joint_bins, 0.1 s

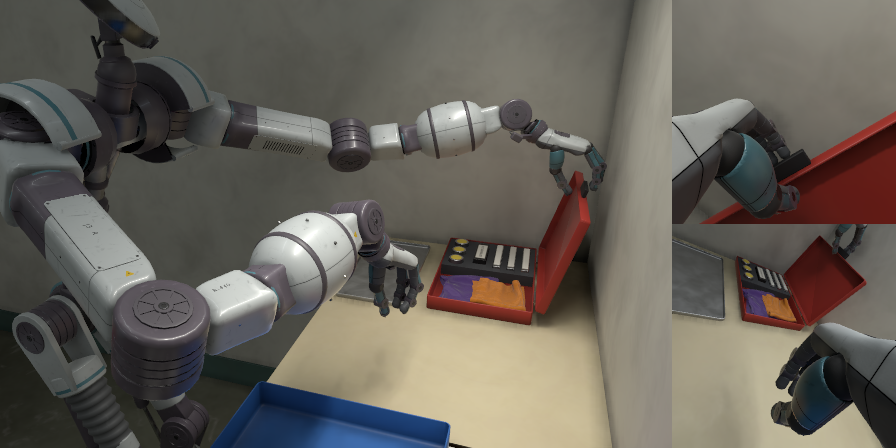R joints 88 30 -83 110 56 -59 27, 624 109 181, 0 0 -100, 57 82 0, 20, tips 21 38 153, 30 78 155, 6 78 155. L joints 82 41 -25 45 58 -49 -18, 993 624 320, 35 0 -94, -94 -1 -35, 41, tips 21 -28 153, 30 -89 155, 5 -89 155. Torso joints 512. Base. Camera 862 -934 802, -30 87 -38, 94 33 0

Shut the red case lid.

128 128 128 128 128 128 128 42 128 128 128 128 128 128 128 128 128 127 128 128 129 128 128 128 88 128 128 128 128 128 128 128 128 128 128 128 128 128
